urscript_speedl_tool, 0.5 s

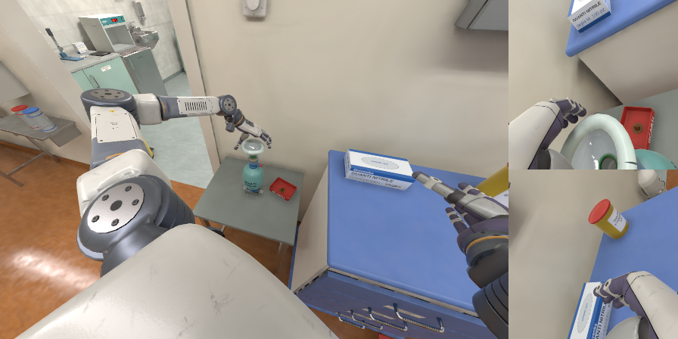R 358 255 196, -5 19 98, 94 33 -1, 96, tips 15 -12 123, 21 106 124, 4 106 125, -13 107 122, -28 104 102. L -6 493 578, -1 100 0, -99 -1 -11, 96, tips 15 27 114, 21 -121 115, 4 -121 116, -12 -122 113, -28 -116 93. Base. Head 46 48. Camera 1530, 0 74 67, 100 0 0

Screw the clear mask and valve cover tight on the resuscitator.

speedl(in_tool([0.000, 0.000, 0.000, 0.00, 0.00, 0.00]), a=5) # right
rq_move(0) # right
set_thumb([0.000, 0.000, 0.000]) # right
set_index([0.000, 0.000, 0.000]) # right
set_middle([0.000, 0.000, 0.000]) # right
set_ring([0.000, 0.000, 0.000]) # right
set_little([0.000, 0.000, 0.000]) # right
speedl(in_tool([0.002, 0.000, 0.001, 0.00, 0.02, -1.28]), a=5) # left
rq_move(0) # left
set_thumb([0.000, 0.000, 0.000]) # left
set_index([0.000, 0.000, 0.000]) # left
set_middle([0.000, 0.000, 0.000]) # left
set_ring([0.000, 0.000, 0.000]) # left
set_little([0.000, 0.000, 0.000]) # left
set_base([0.000, 0.000, 0.000])
set_head([0.00, 0.00])
